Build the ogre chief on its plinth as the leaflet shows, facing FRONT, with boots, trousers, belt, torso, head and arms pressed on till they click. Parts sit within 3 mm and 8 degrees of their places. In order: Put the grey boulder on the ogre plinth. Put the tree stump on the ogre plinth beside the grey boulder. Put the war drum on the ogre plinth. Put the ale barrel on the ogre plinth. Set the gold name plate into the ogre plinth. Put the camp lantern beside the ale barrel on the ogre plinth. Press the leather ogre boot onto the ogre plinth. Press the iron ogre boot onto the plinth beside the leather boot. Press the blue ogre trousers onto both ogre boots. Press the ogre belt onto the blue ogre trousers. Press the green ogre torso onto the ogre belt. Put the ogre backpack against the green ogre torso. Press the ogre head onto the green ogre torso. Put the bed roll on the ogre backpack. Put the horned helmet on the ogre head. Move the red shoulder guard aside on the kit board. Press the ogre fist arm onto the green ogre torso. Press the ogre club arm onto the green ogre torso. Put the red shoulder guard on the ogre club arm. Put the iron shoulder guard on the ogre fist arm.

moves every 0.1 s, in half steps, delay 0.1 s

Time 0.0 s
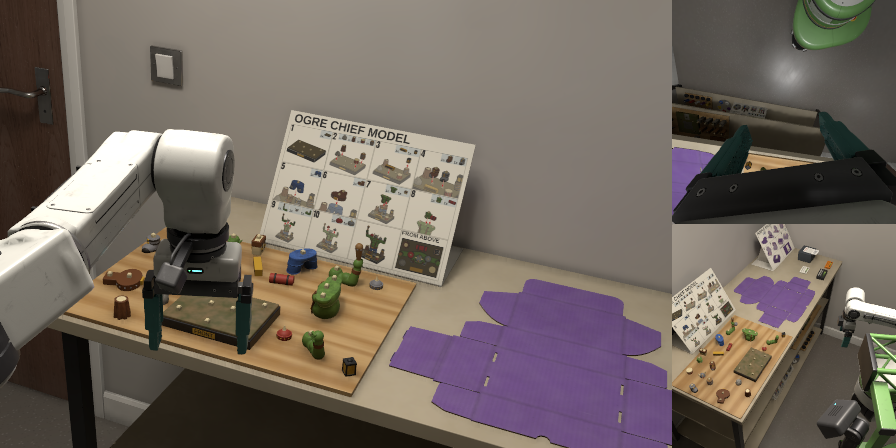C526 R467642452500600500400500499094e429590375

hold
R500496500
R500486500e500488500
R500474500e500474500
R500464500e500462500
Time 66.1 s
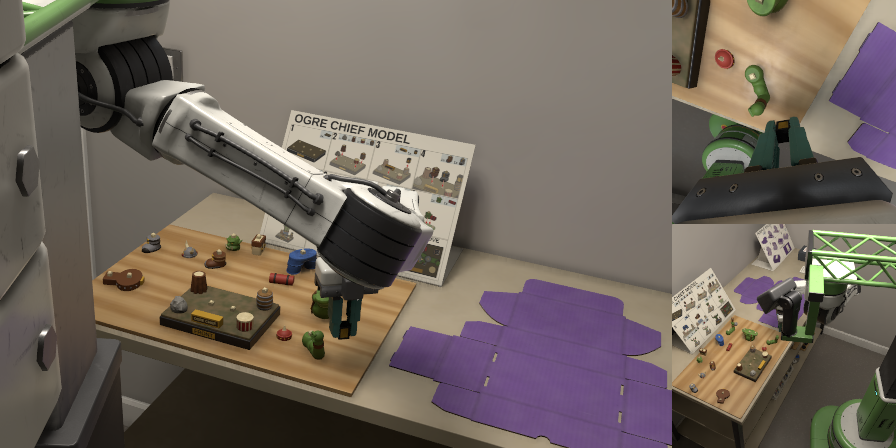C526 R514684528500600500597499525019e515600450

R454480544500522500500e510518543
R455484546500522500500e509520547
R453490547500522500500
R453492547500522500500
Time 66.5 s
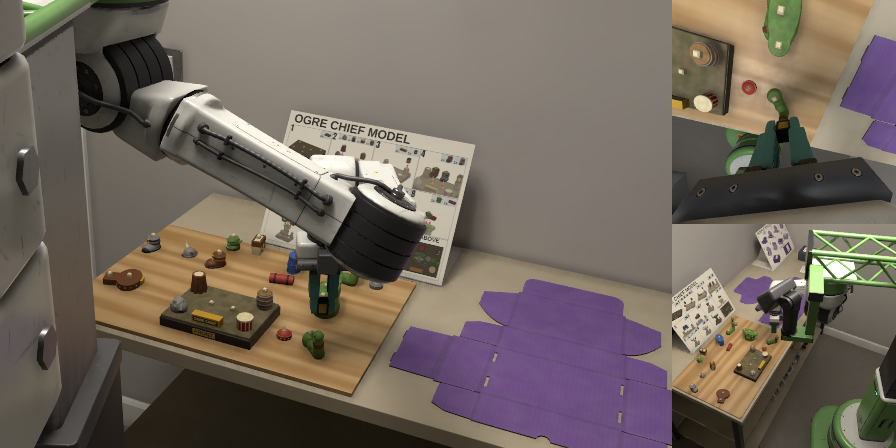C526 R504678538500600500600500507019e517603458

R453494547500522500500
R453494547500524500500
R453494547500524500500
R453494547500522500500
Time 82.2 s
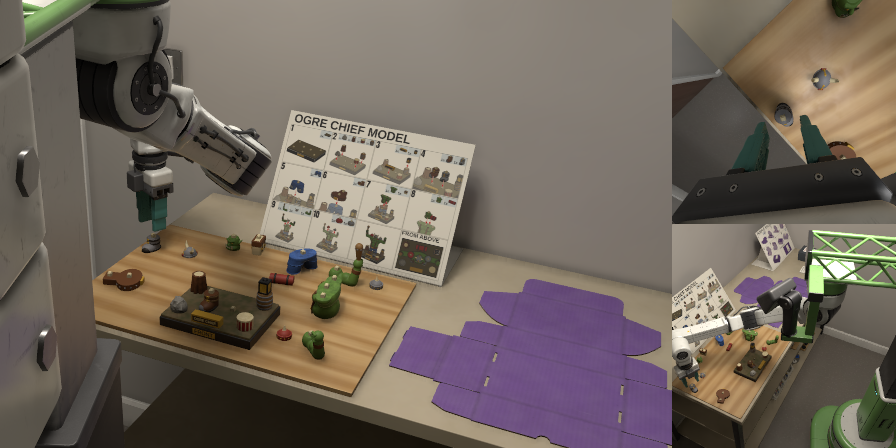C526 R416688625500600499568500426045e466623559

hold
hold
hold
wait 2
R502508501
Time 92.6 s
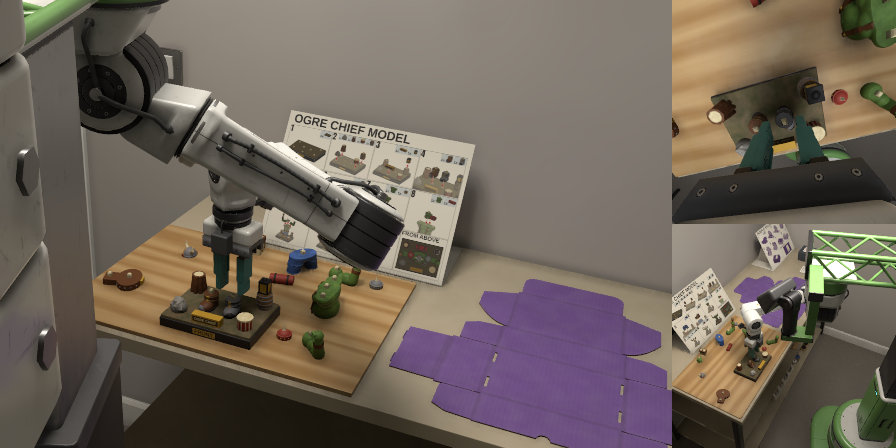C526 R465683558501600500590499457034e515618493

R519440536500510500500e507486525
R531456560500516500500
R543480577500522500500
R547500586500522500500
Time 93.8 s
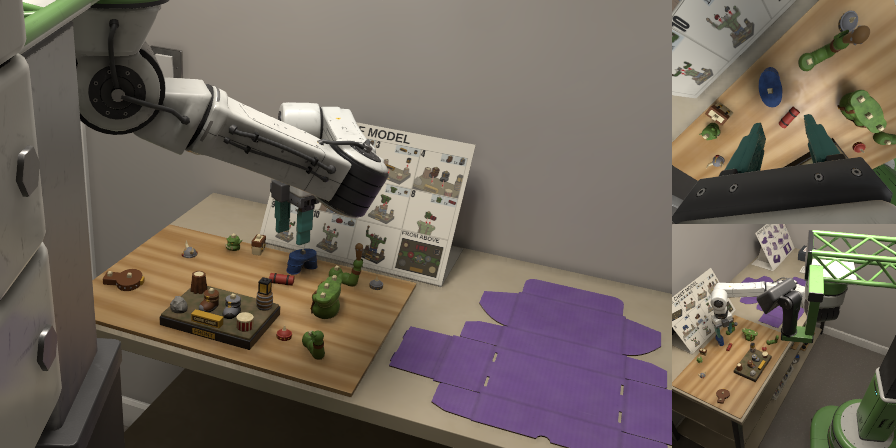C526 R491679604500600499564500423056e511613523

R522536540501512498500
R512534520
R504524505
R502512499
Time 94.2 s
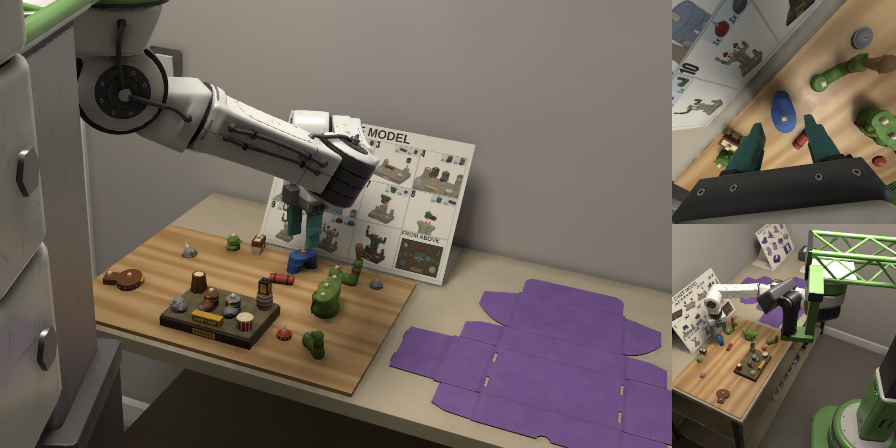C526 R495685611500600499558499419056e507613531

hold
hold
hold
R500512500
R502524501501500502500e489518499
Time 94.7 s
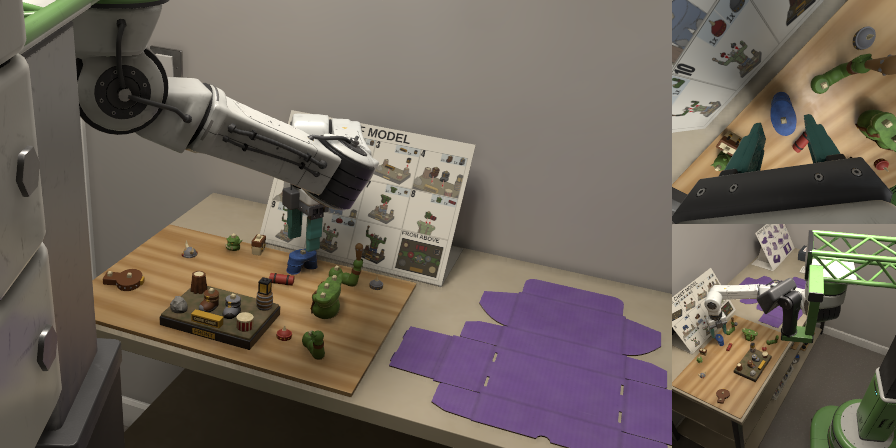C526 R495686611501600500558500419056e506614531

R500538500
R500546500
R500538500
R500524500
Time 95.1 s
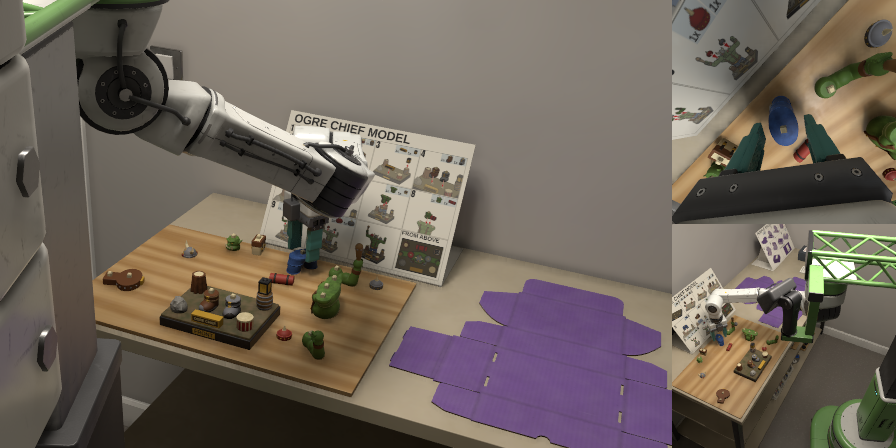C526 R495692611500600500558500419056e504617531

R500510500
R500504500
hold
hold
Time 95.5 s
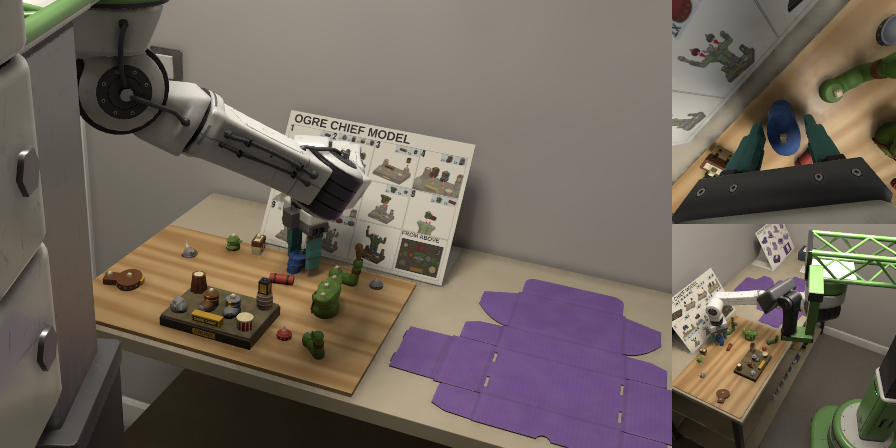C526 R495697612500600500558500419056e503619531

R499498498500500500496
hold
hold
hold
hold
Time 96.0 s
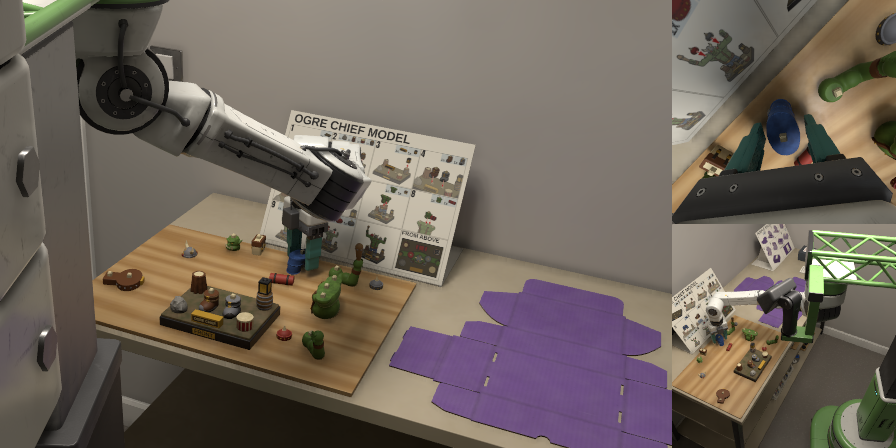C526 R495697611500600500558500419056e503619531

R500500500500500500496
hold
R500500500500500500496
hold
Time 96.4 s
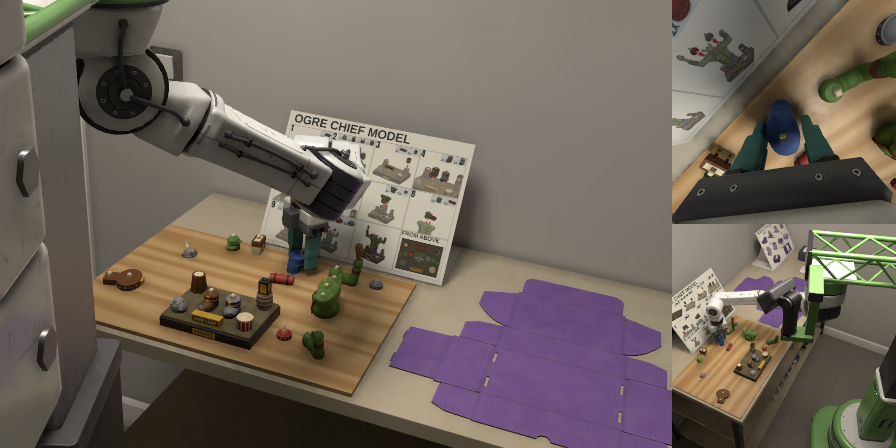C526 R495697611500600500558500419048e503619531

R500498500500500500496
hold
R500500500500500500496
R500500500
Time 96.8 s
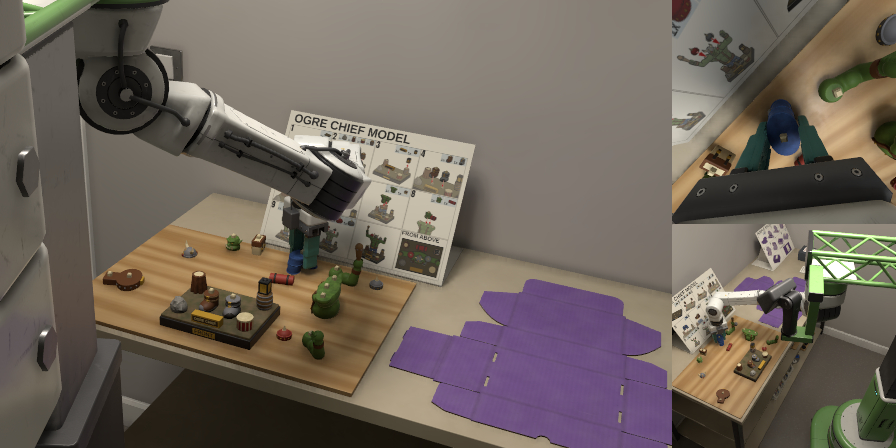C526 R495697611500600500558500419040e503619531

R500500500500500500496
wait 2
R500490500
R500478500500498500500
R496458495500492500500
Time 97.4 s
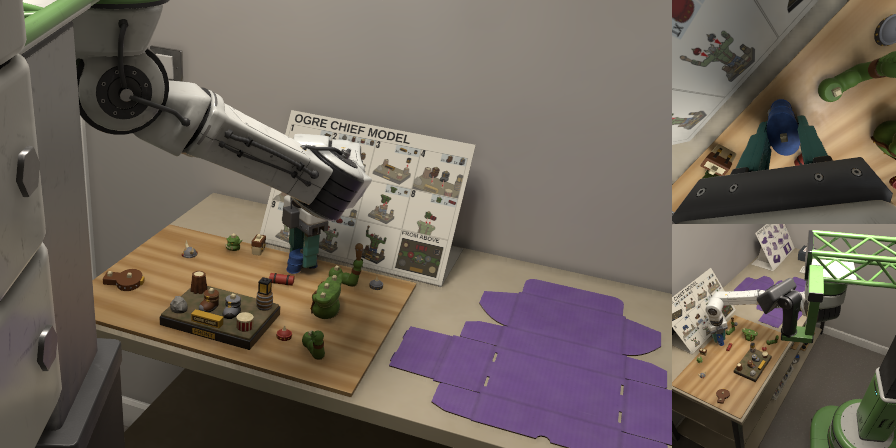C526 R495696611500600500558500419038e503618531

R493446490500484500500
R488448480500472500500
R482456472500464500500
R476464467500458500500
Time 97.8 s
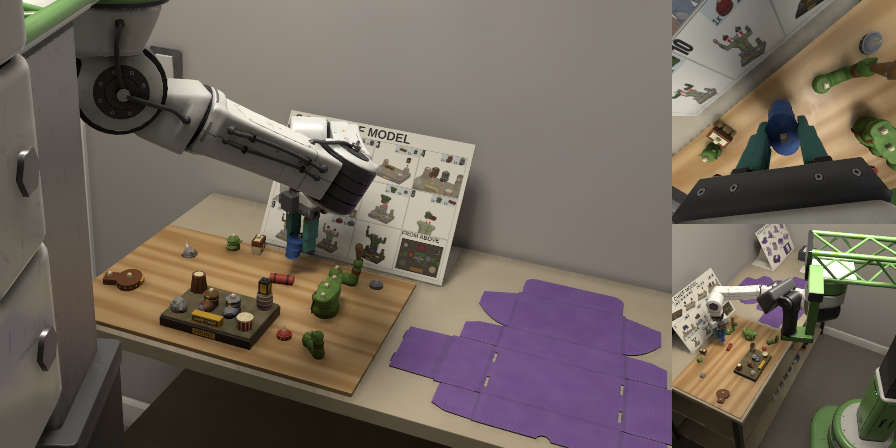C526 R493686609500600500570500429038e507615528

R475472463498454501500
R475478461498454501500
R472484460498454501500
R474486460500454500500
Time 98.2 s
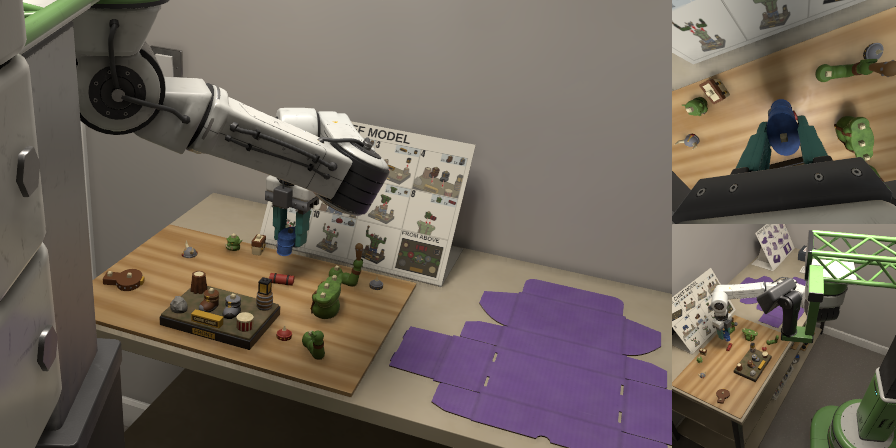C526 R488680601500600500590500456038e512612523

R474488460500454500500
R472488458498454501500e512496476
R472490458498452501500
R472490460499452502500
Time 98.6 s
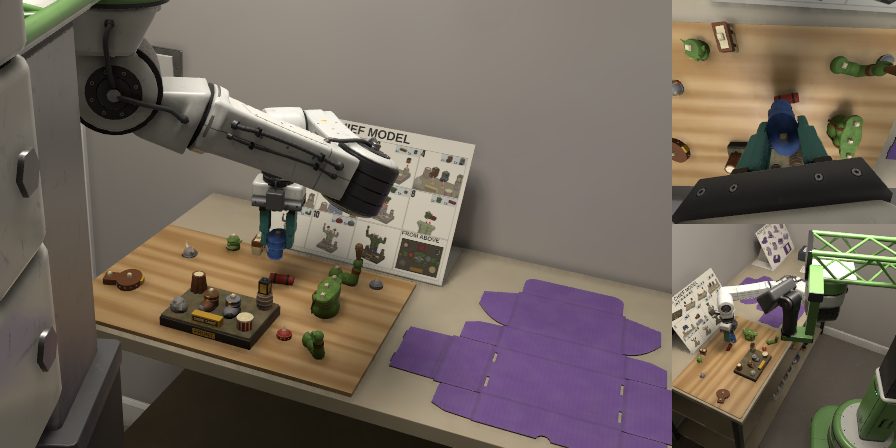C526 R482678592500600500599500489038e515610517

R472490460501454502500
R472490460500454500500
R474490460498454501500
R474490460498454501500
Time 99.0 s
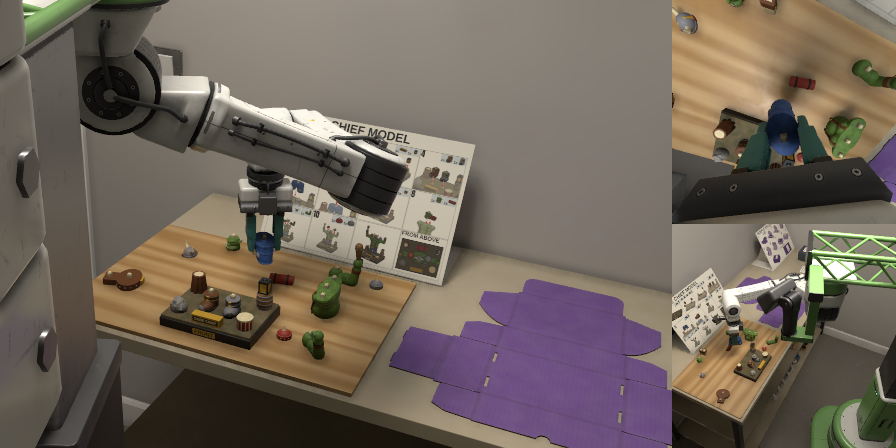C526 R476676583500600500597500524038e517608513

R472490460500454500500
R472490458500452500500e508488485
R472490460500452500500e507488488
R472490460498454501500e508486492
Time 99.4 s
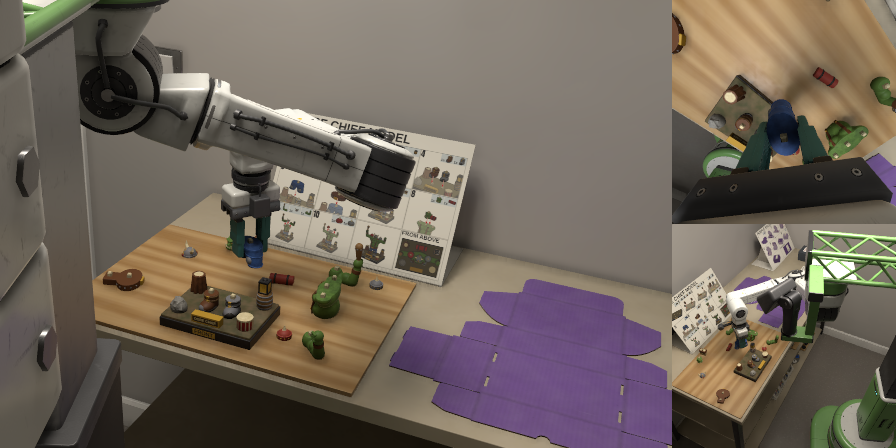C526 R470674575500600500582500557038e520605510

R472490460498454501500
R473494458498454501500
R473496458500454500500
R475506461500456500500
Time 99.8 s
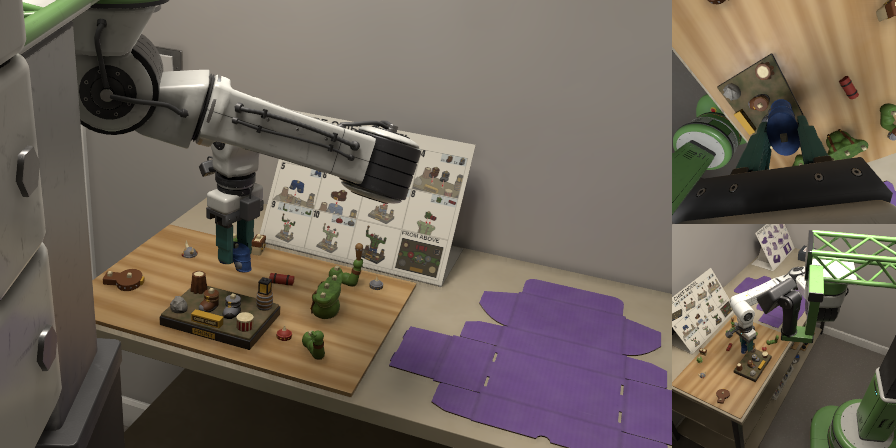C526 R464672566501600499558500581038e521601508

R476516467500460500500
R484528480500472500500
R493534490500486500500
R499528496e495518495
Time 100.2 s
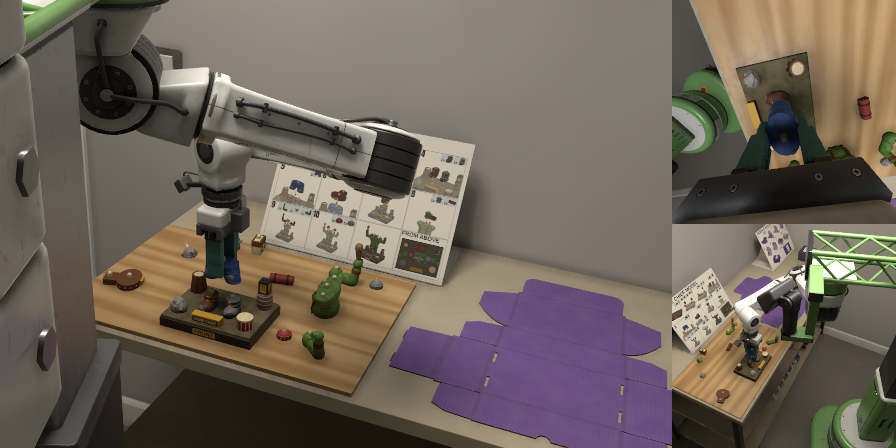C526 R460677560501600500536500593038e522600508

R500516500
R500508500
hold
hold
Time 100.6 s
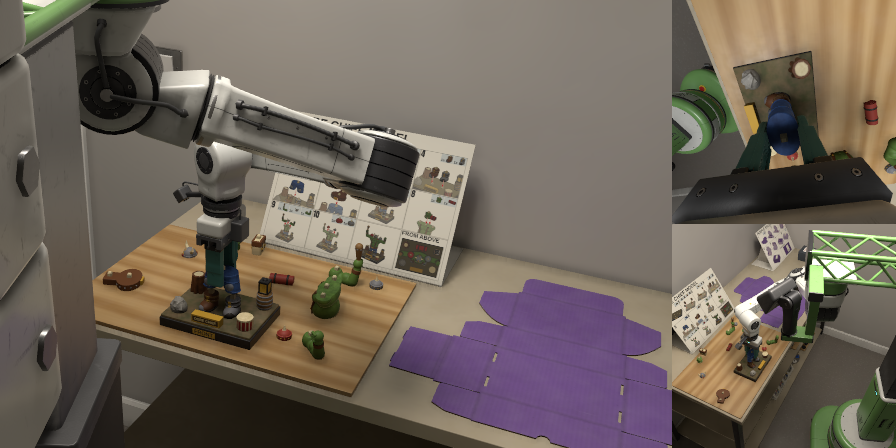C526 R460680560501600500536500593038e521602508

R500500500
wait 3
R500504500498498501490
R500508500
R500512500
R500512500
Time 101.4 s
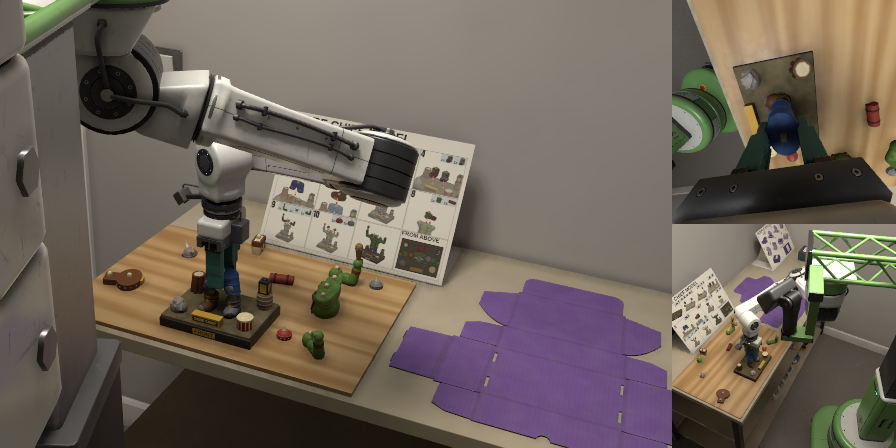C526 R460682560501600499535501594038e521603508

R500516500
R500520500
R499518498
R499522498
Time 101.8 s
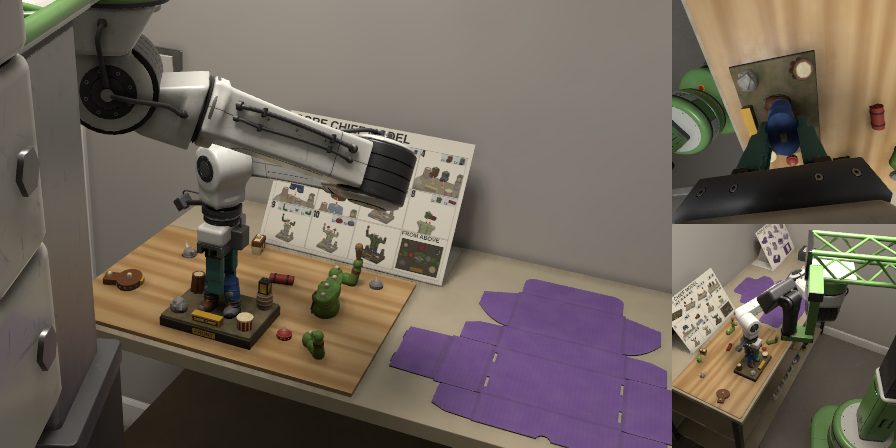C526 R460684560501600499535501594038e520604508

hold
R500522500
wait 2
R499512498
R499504498
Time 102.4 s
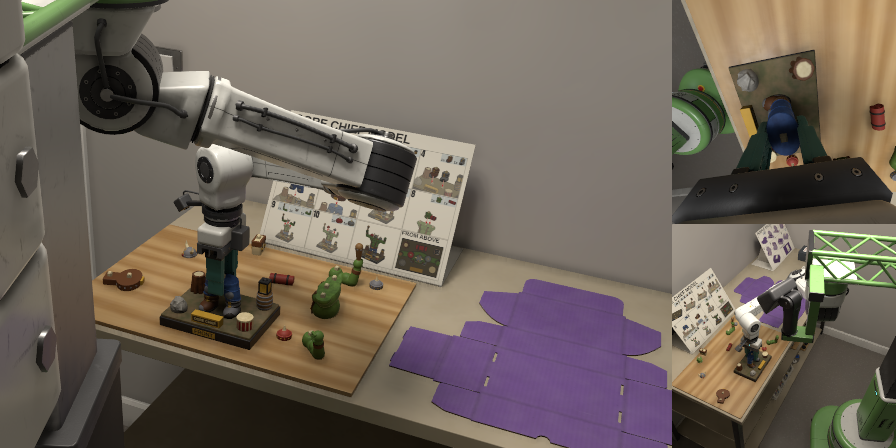C526 R460685560500600499535500594037e520604508

R499500498
R500496500
hold
hold
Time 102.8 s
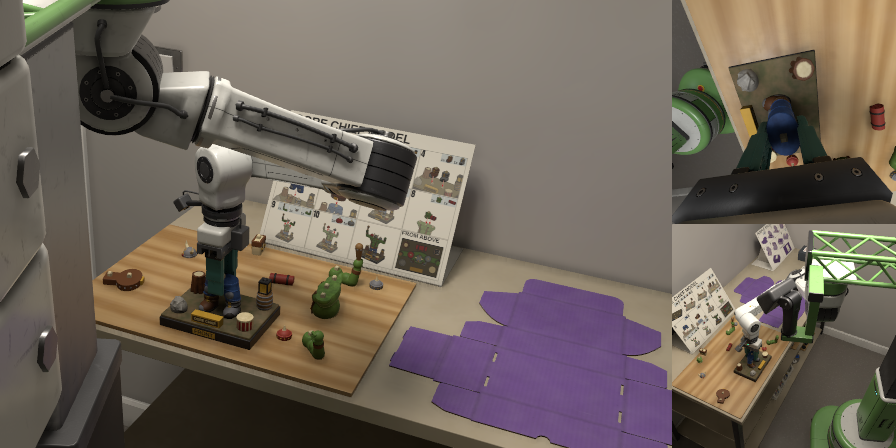C526 R460684560501600499535500594037e520604508

R500496500500500500540
R500496500500500500540
R500496500500500500540
R499496498500500500540
R499500498500500500540
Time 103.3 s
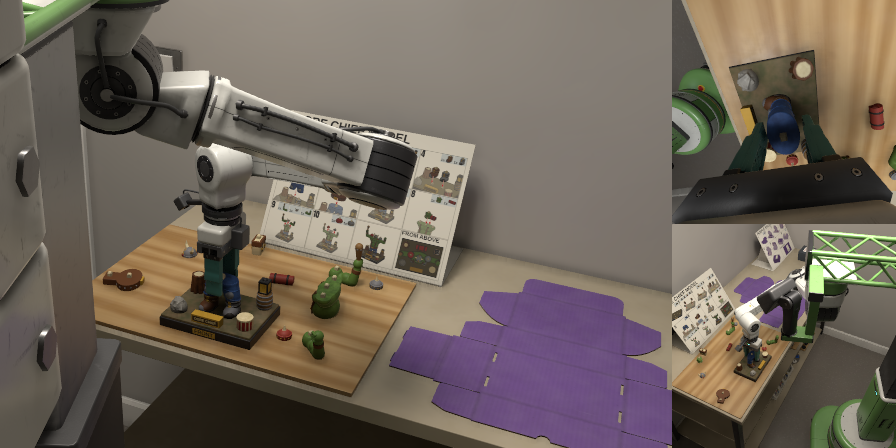C526 R460684560500600500535500594054e520603508

R500500500500500500535
hold
hold
hold
hold
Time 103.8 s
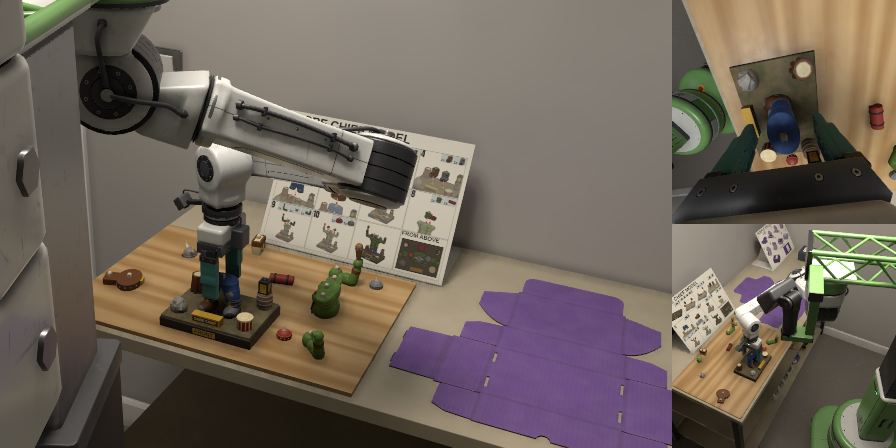C526 R460684560500600500535500594077e520603508

hold
hold
hold
hold
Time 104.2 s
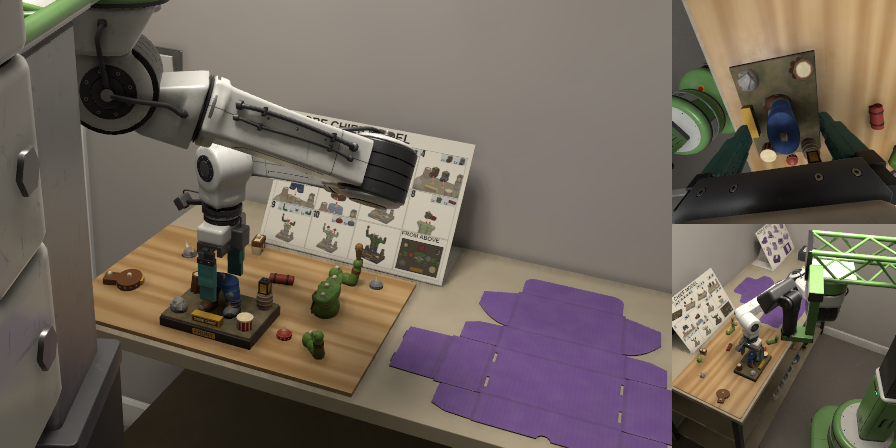C526 R460684560500600500535500594094e520603508

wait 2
R500484500e501498496
R494468502500494500500
R476460511500474500500
R457464523500452500500
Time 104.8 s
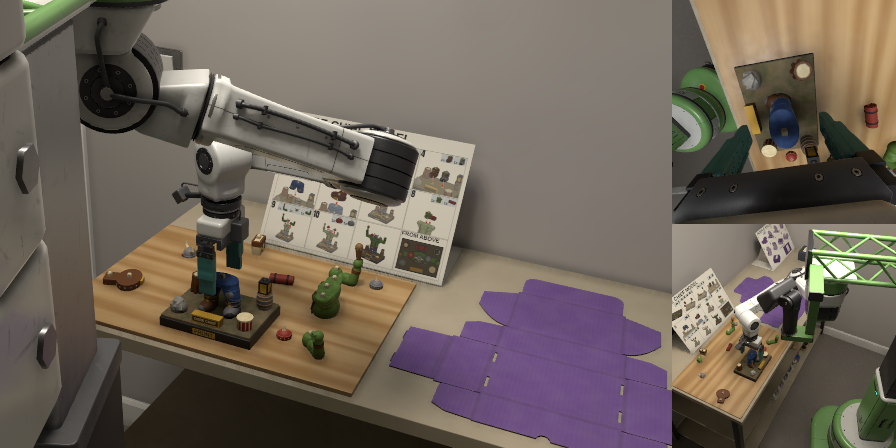C526 R459680560500600500531500595094e521602508

R440478531498438501500
R433494536500430500500e467492590
R432506538500428500500
R431510536501430502500
